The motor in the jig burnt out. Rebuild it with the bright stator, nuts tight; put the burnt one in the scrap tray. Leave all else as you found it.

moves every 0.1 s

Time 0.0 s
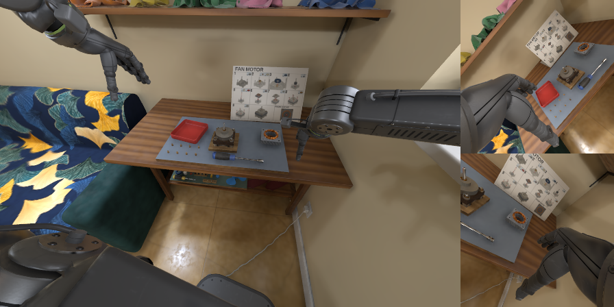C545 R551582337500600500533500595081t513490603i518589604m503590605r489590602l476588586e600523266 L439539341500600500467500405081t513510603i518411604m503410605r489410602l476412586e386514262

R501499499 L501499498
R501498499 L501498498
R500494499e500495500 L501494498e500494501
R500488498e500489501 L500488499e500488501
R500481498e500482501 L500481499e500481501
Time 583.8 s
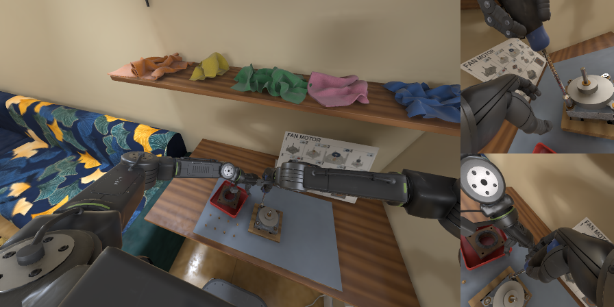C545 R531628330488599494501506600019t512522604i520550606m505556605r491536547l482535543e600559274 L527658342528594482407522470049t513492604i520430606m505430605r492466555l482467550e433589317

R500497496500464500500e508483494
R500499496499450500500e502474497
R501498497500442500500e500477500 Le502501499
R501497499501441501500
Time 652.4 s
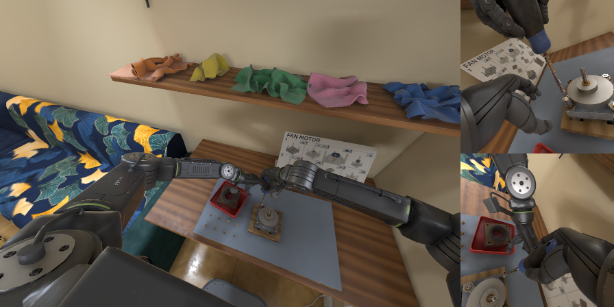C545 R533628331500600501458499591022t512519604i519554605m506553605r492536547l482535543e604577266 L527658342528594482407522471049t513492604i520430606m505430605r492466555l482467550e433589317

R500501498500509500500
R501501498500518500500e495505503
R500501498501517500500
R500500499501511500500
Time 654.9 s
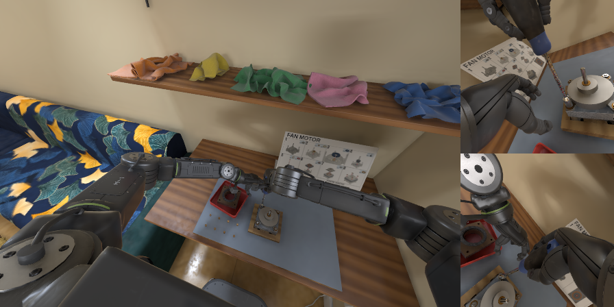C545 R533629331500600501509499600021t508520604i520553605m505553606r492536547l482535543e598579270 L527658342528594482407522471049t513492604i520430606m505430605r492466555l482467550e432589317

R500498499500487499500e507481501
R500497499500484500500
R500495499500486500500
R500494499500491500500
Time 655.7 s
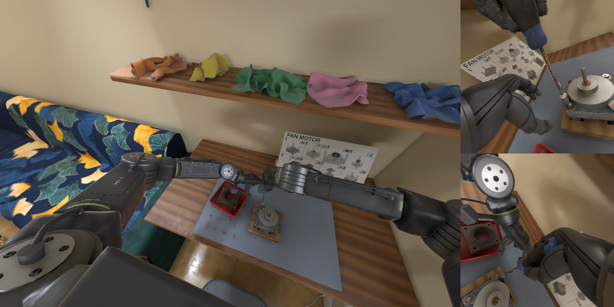C545 R533626331501600502490499599021t516519604i520554605m506551605r492536547l482535543e601573270 L527658342528594482407522471049t513492604i520430606m505430605r492466555l482467550e432589317

hold
Rt501524493i498487496m499491496
hold
R500499499
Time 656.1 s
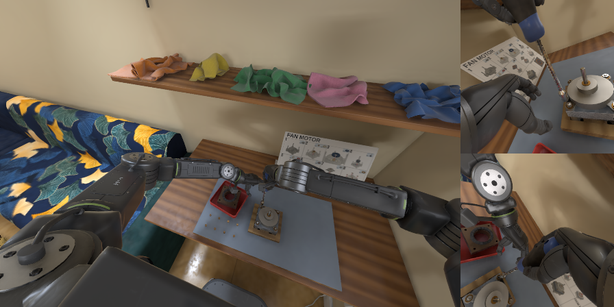C545 R533624331501600501490499599021t516519604i520555606m505551605r492536547l482535543e602572270 L527659342528594482407522471049t513492604i520430606m505430605r492466555l482467550e433589317

Rt500523493
R499500499500495500500
R499502499500485500500
R499504498499469500500t499523493e510489493
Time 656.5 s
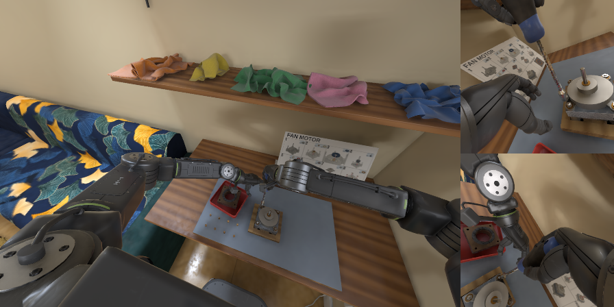C545 R533624331501600501485499599021t515519605i520555606m505551605r492536547l482535543e602572270 L527658342528594482407522471049t513492604i520430606m505430605r492466555l482467550e433589317

R499505497499451500500e512480493
R499505497499439500500e508473498
R499504498500436501500e502477503
R499501500501439502500e495491507
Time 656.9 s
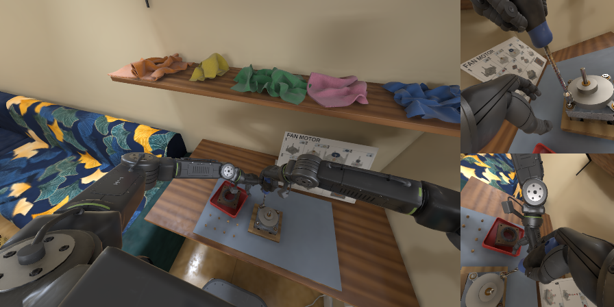C545 R532627330502600499431502573021t513520604i520554606m505552606r492536547l482535543e605565269 L527658342528594482407522471049t513492604i520430606m505430605r492466555l482467550e432589317

R499499501501447503500
R498499500501456503500
R498499499500471502500
hold
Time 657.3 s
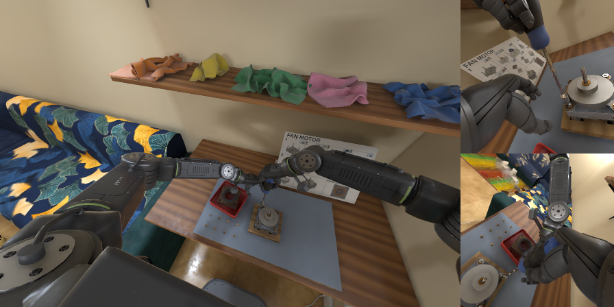C545 R532627330500600500404500529021t512520604i520554606m505552606r492536547l482535543e602567271 L527659342528594482407522470049t513492604i520430606m505430605r492466555l482467550e433589317

hold
hold
hold
hold
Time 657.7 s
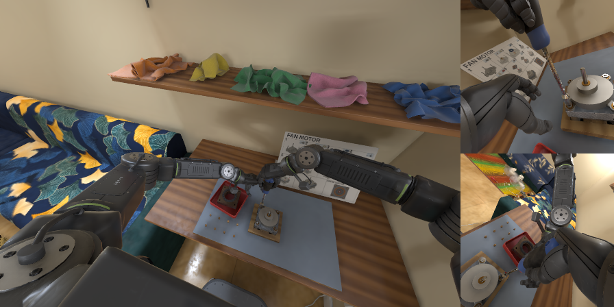C545 R532627330500600500403500524021t512520604i520554606m505552606r492536547l482535543e602568271 L527658342528594482407522471049t513492604i520430606m505430605r492466555l482467550e433589317

R499500499
R498502499
R498504499
R499505499500501499500
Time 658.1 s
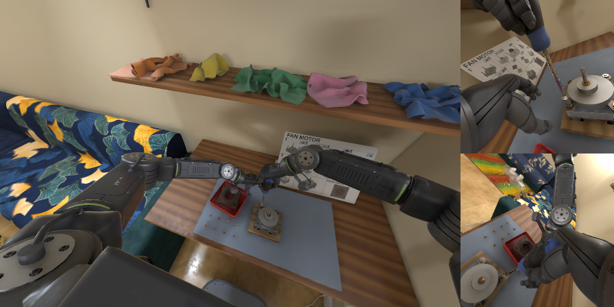C545 R532628330500600500403500524021t512520604i520554606m505552606r492536547l482535543e601568271 L527659342528594482407522471049t513492604i520430606m505430605r492466555l482467550e433589317

R500503499500506500500
R500501499500510500500e502493500
R500501498500510500500
hold
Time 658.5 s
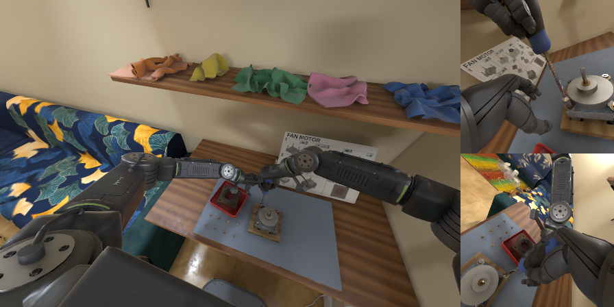C545 R532628331500600500405500532021t512520604i520554606m505552606r492536547l482535543e602566271 L527658342528594482407522471049t513492604i520430606m505430605r492466555l482467550e433589317

hold
hold
hold
R501501500500497500500
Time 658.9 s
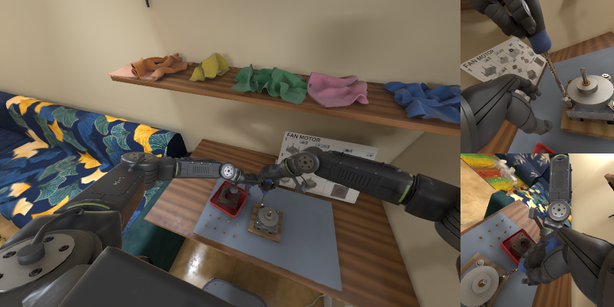C545 R532628331500600500406500534021t512520604i520554606m505552606r492536547l482535543e602565271 L527658342528594482407522471049t513492604i520430606m505430605r492466555l482467550e433589317

R501501500500494500500
R500501499500492500500
R498501498500492500500
R499501497500497500500
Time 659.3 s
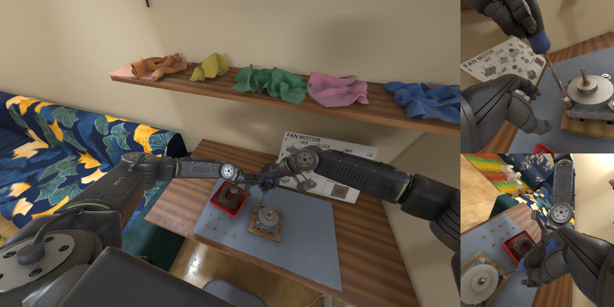C545 R531628331500600500404500527021t512520604i520554606m505552606r492536547l482535543e601567272 L527658342528594482407522471049t513492604i520430606m505430605r492466555l482467550e433589317

R499501497500502500500
R501501497500506500500
R502501498500508500500
R502501500500509500500
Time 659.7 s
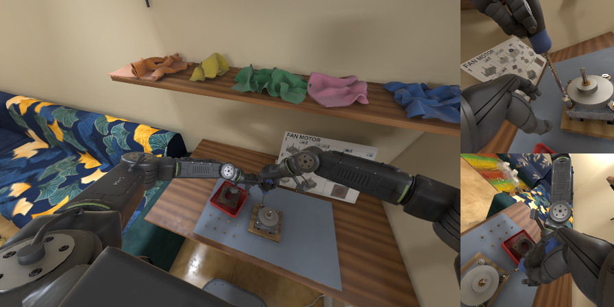C545 R532628330500600500405500533021t512520604i520554606m505552606r492536547l482535543e602566271 L527658342528594482407522471049t513492604i520430606m505430605r492466555l482467550e433589317

R501501501500509500500
hold
R500501499500504500500
hold
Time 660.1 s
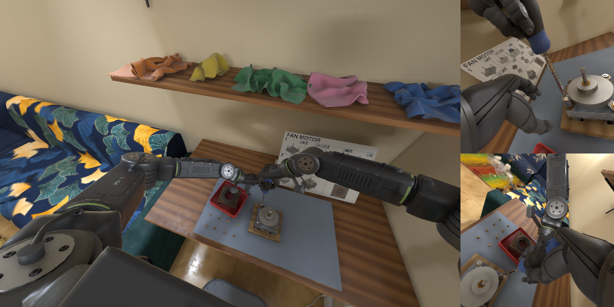C545 R532628331500600500408500539021t511520604i520554606m505552606r492536547l482535543e603565271 L527658342528594482407522471049t513492604i520430606m505430605r492466555l482467550e433589317

hold
hold
hold
R499501499500497500500
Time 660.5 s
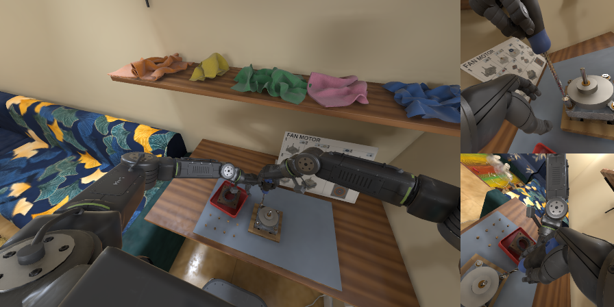C545 R532628331500600500408500539021t511520604i520554606m505552606r492536547l482535543e603565271 L527658342528594482407522471049t513492604i520430606m505430605r492466555l482467550e433589317

R498501500500494500500
R498501499500492500500
R498501497500490500500
R500501496500489500500
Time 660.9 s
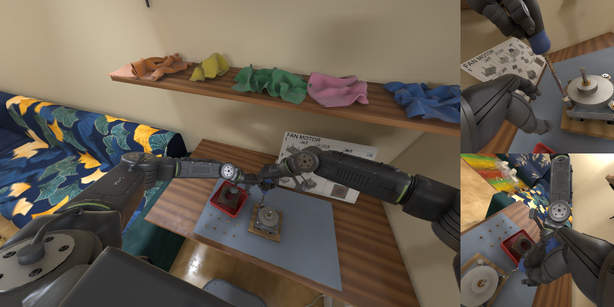C545 R531628331500600500405500531021t512520604i520554606m505552606r492536547l482535543e602566272 L527658342528594482407522471049t513492604i520430606m505430605r492466555l482467550e433589317

R502501495500488500500
R503501498500495500500
R503501500500503500500
R501501502500511500500
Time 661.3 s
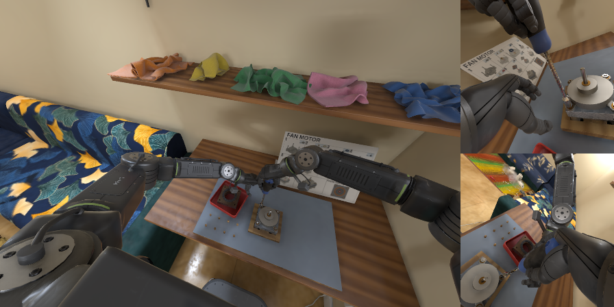C545 R532628331500600500404500527021t512520604i520554606m505552606r492536547l482535543e602568272 L527658342528594482407522471049t513492604i520430606m505430605r492466555l482467550e433589317

R499501502500513500500e501494500
R499501500500511500500
R499501498
hold
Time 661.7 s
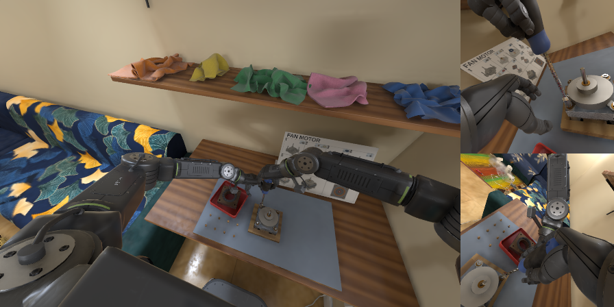C545 R532629331500600500407500538021t511520604i520554606m505552606r492536547l482535543e602566271 L527659342528594482407522471049t513492604i520430606m505430605r492466555l482467550e433589317

hold
hold
hold
R500501498500505500500
R500501498500511500500
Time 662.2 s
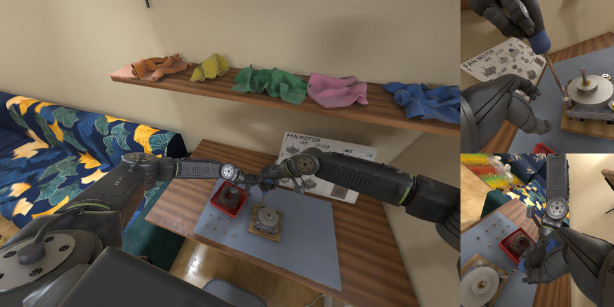C545 R532629331500600500408500540021t511520604i520554606m505552606r492536547l482535543e602566271 L527659342528594482407522471049t513492604i520430606m505430605r492466555l482467550e433589317

R500501499500516500500
R500500499500517500500
R500500499500513500500e501493500
Rt506522494i499488496m499489495
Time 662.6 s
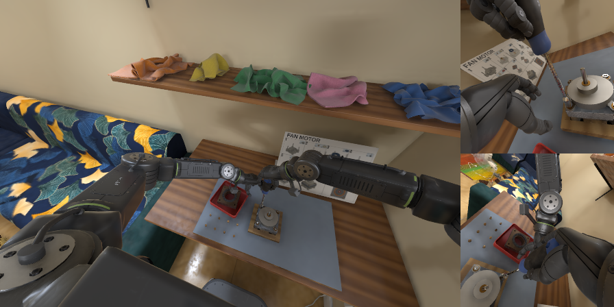C545 R532629331500600500416500555021t509520604i520553606m505553606r492536547l482535543e603563270 L527659342528594482407522471049t513492604i520430606m505430605r492466555l482467550e433589317

hold
Rt508522494
hold
hold
R501500499501506500500
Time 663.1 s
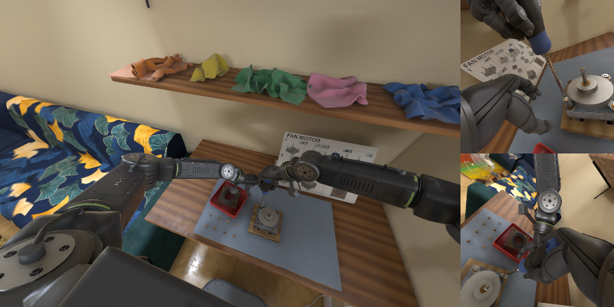C545 R532629331500600500417500556020t509520604i521553605m504552605r492536547l482535543e603563270 L527659342528594482407522471049t513492604i520430606m505430605r492466555l482467550e433590317

R501500499501512500500t509522493
R501500499500517500500
R500500500500518500500
R500500500500513500500
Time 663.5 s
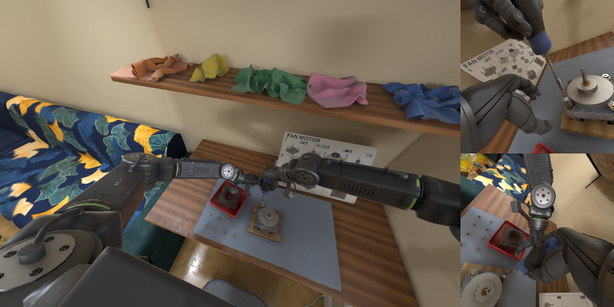C545 R532629331500600500428500569019t509521604i522553605m504552605r492536547l482535543e604562270 L527659342528594482407522471049t513492604i520430606m505430605r492466555l482467550e433590317

hold
hold
Rt510521493i496487495m501492496
hold
hold
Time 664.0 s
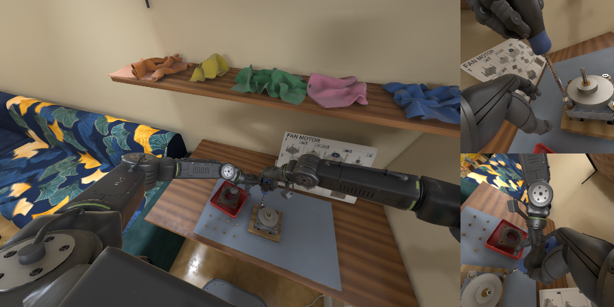C545 R532629331500600500430500571019t509521604i521553605m504551605r492536547l482535543e604562270 L527659342528594482407522471049t513492604i520430606m505430605r492466555l482467550e433590317

R500500499500513500500t511522493
R500500499500524500500
R500500499500533500500e497513501
R500499500501535501500
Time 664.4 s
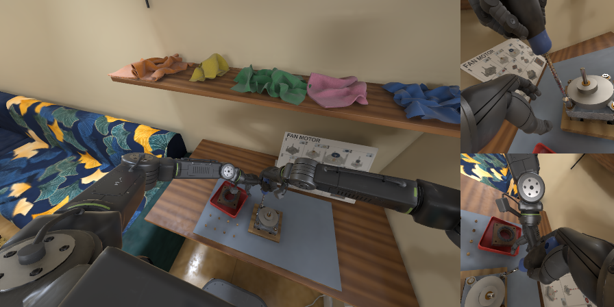C545 R532629331501600499449501586019t509521604i521554605m505551605r492536547l482535543e604564270 L527659342528594482407522471049t513492604i520430606m505430605r492466555l482467550e433589317

R500499500501527501500
Rt512521493i497486495m500491496
hold
hold
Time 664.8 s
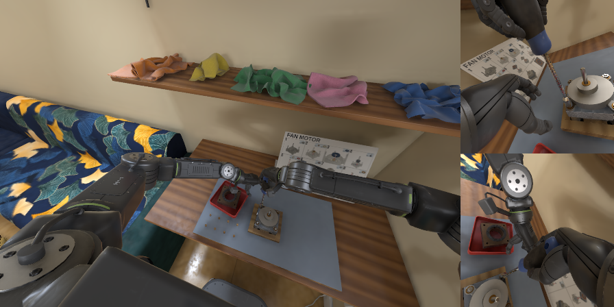C545 R532629331500600500465500594019t509521604i521553605m505551605r492536547l482535543e603567270 L527658342528594482407522471049t513492604i520430606m505430605r492466555l482467550e433589317

Rt514522493
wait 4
R499500499
hold
Rt514522493i496485494
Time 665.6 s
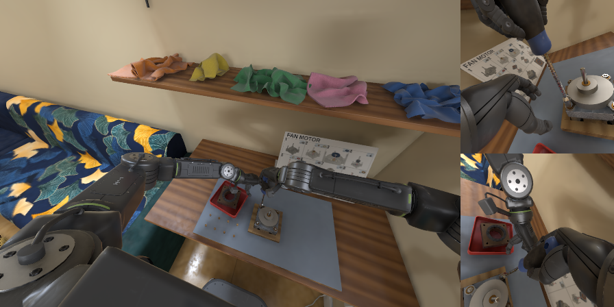C545 R532629331500600500465500594019t510521604i521553605m505551605r492536547l482535543e603567270 L527658342528594482407522471049t513492604i520430606m505430605r492466555l482467550e432589317

R500500499
hold
hold
R500500499500513500500
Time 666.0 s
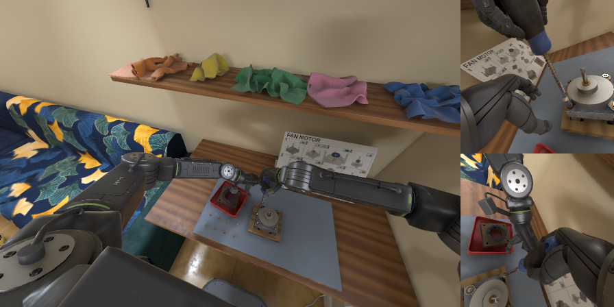C545 R532629331500600500465500594019t510521604i520554605m505551605r492536547l482535543e603567270 L527658342528594482407522471049t513492604i520430606m505430605r492466555l482467550e433589317

R500500499500525500500e491508507
R500500499501534500500
R501499500501535500500
R501499499501527500500
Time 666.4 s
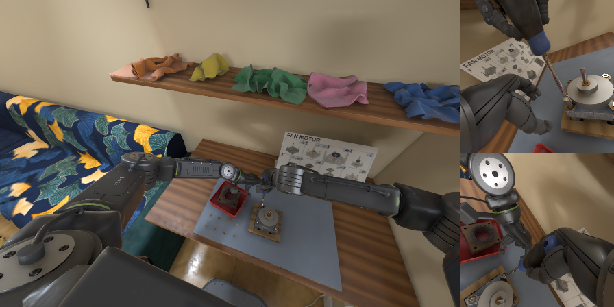C545 R532629331500600500498500600019t516520604i519555605m505549604r492536547l482535543e600570272 L527658342528594482407522471049t513492604i520430606m505430605r492466555l482467550e433589317

hold
Rt501522493m500498499
R500499499t496521494i499483494m500501500
hold
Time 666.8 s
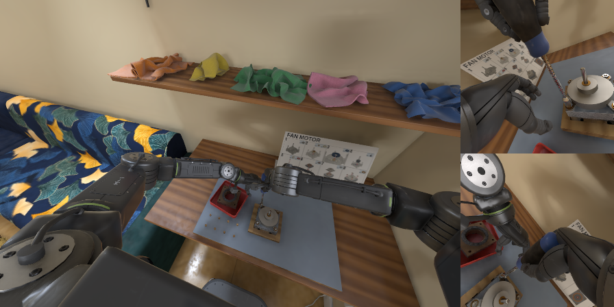C545 R533629331500600500507500600018t522521604i519555606m505547603r492536547l482535543e598571273 L527658342528594482407522471049t513492604i520430606m505430605r492466555l482467550e433589317

Rt495521494
R500499499500497500500
R500499499500490500500t497521493m500498499
R500499499500485500500
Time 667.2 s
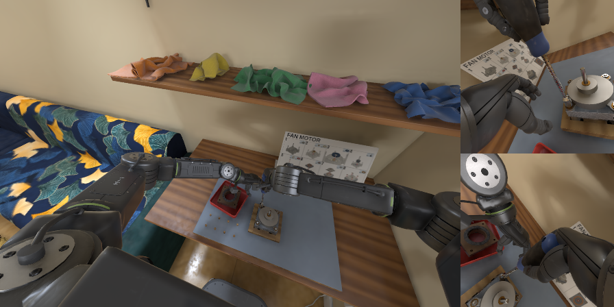C545 R533628331500600500501500600019t516521604i520555606m505549604r492536547l482535543e599571273 L527658342528594482407522471049t513492604i520430606m505430605r492466555l482467550e433589317

R500498499501484500500e508492495
R500496499501488500500
R500494499t499521493
R499491499500497500500
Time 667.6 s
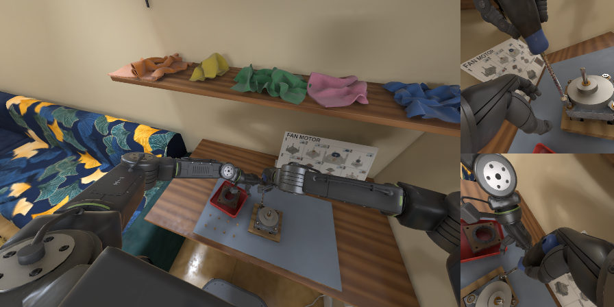C545 R532628331500600500489500599019t514521604i520555606m504550604r492536547l482535543e601569272 L527658342528594482407522471049t513492604i520430606m505430605r492466555l482467550e432589317

R499487499
R500486499
hold
R500495498
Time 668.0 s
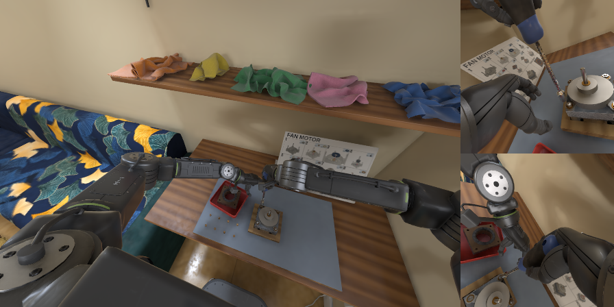C545 R532624331500600500488500599019t512521604i520555606m504550604r492536547l482535543e601567272 L527658342528594482407522471049t513492604i520430606m505430605r492466555l482467550e433589317

hold
hold
R503500500499500502500
R506501500498500504500
R508501493
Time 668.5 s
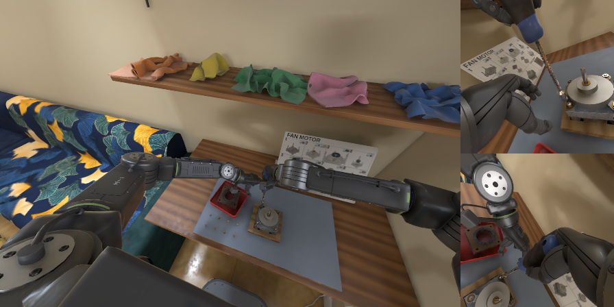C545 R533624331498600499488500599019t512521604i520555606m504550604r492536547l482535543e602567271 L527658342528594482407522471049t513492604i520430606m505430605r492466555l482467550e433589317

R508500485498500502500
R506501481
R505502483
R502505489
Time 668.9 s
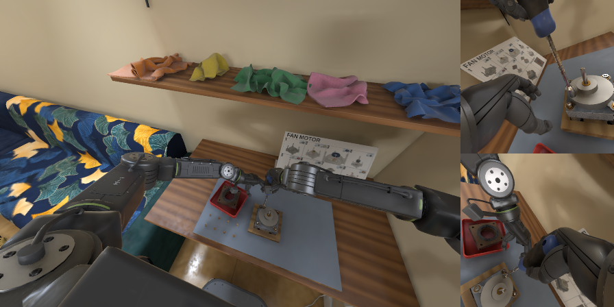C545 R535625327497600498488502599019t512521604i520555606m504550604r492536547l482535543e605567268 L527658342528594482407522471049t513492604i520430606m505430605r492466555l482467550e432589317

R501506494
R500505497
hold
hold
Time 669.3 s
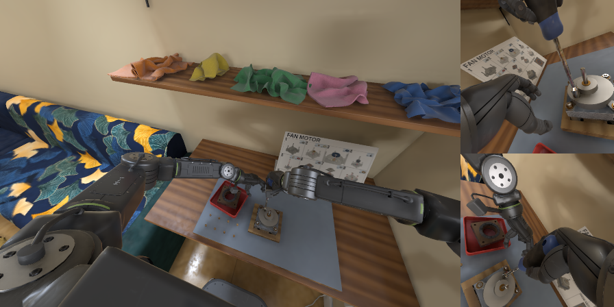C545 R535627326497600498488502599019t512521604i520555606m504550604r492536547l482535543e606568267 L527658342528594482407522471049t513492604i520430606m505430605r492466555l482467550e433589317

hold
hold
R500500499t501510498i499491498m500498500
Rt500501500i500499500m500499500
Rt500499500i500501500m500501500
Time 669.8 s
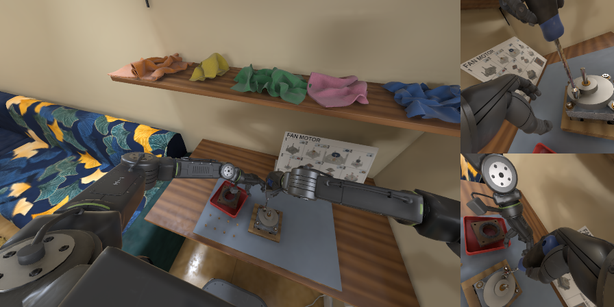C545 R536627326497600497488502599021t512520605i521556606m504550605r492536547l482535543e606569267 L527658342528594482407522471049t513492604i520430606m505430605r492466555l482467550e433589317

Rt500499500i499502500m500502500
Rt500499500i499502500m500503500
Rt500498500i500503500m500503500
Rt501492499i500508499m500512500r500500501l500499502
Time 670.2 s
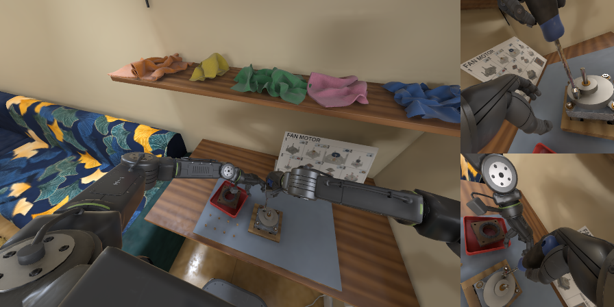C545 R536627326497600498488502599026t512518604i520559606m504554605r492536547l482535543e606569267 L527658342528594482407522471049t513492604i520430606m505430605r492466555l482467550e433589317

Rt501493499i500507499r500498505l500498503
R500499499t501496500m501509500l500498505
Rt500500501r500499503l500500503
Rr500500502l500500503
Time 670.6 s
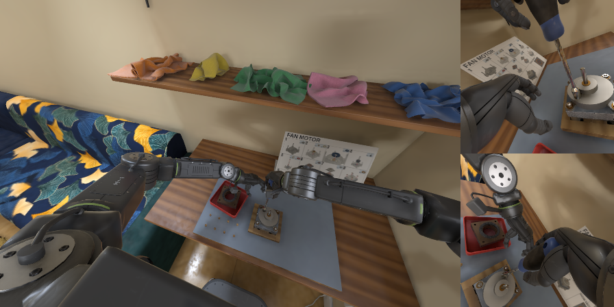C545 R536627326497600497488502599039t513513604i520565605m505564605r492534552l482533548e606569267 L527658342528594482407522471049t513492604i520430606m505430605r492466555l482467550e433589317

Rt500502500r500500502
R499498498501500499500t500501500
R498495498502500497500r500500503l501499502
R498496497503500496500
R498499498
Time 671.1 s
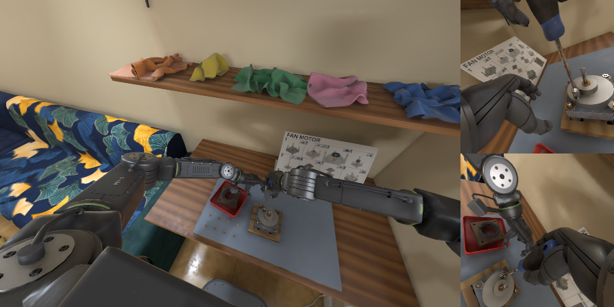C545 R535626326499600499488501599038t513514605i520565605m505564605r492534555l482532550e605568268 L527658342528594482407522471049t513492604i520430606m505430605r492466555l482467550e433589317

R499502498
hold
hold
R500500499
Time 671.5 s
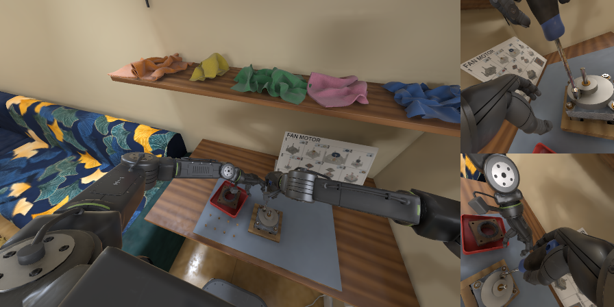C545 R535626325500600500488500599038t513514605i520565605m505564605r492534556l482532550e605569268 L527658342528594482407522471049t513492604i520430606m505430605r492466555l482467550e433589317

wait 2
Rt500505500i500496500m500496500
hold
Rt500505500i500496500m500496500
Rt500505500i500496500m500496500
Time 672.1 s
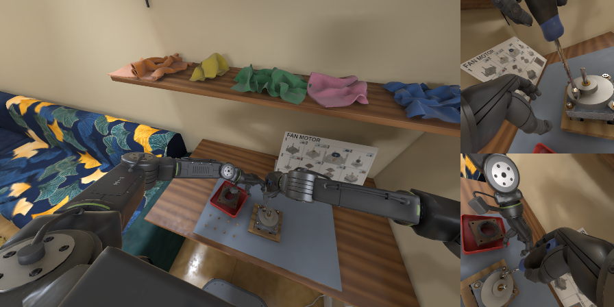C545 R535627325500600500488500599030t513518605i520561605m505560605r492534556l482532550e605569268 L527658342528594482407522471049t513492604i520430606m505430605r492466555l482467550e433589317

Rt500505500i500496500m500496500
Rt500500499i500496500m500496500
Rt500499499i500496500m500496500
R500500499i500496500m500501500
